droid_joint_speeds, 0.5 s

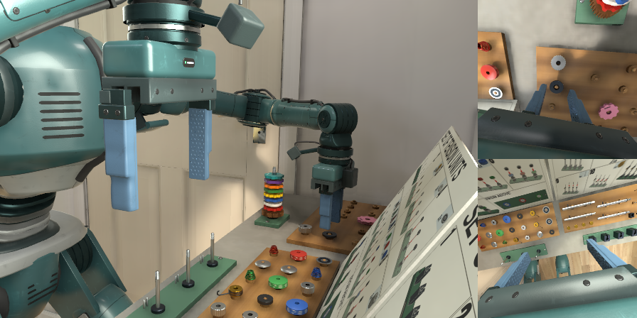R joints 89 43 -62 115 -78 115 -105, 379 -174 235, 0 0 -100, 0 -100 0, 110. L joints 68 63 -72 104 81 -91 28, 440 324 50, -1 0 -100, 20 98 0, 42. Torso joints 323. Base. Camera 589 -485 326, -40 90 -19, 91 41 2

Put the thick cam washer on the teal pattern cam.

[0.00, 0.00, 0.00, 0.00, 0.00, 0.00, 0.00, 0.00, -0.07, -0.02, -0.03, -0.03, -0.06, 0.08, -0.01, 0.62, 0.000, 0.000, 0.000, 0.000]
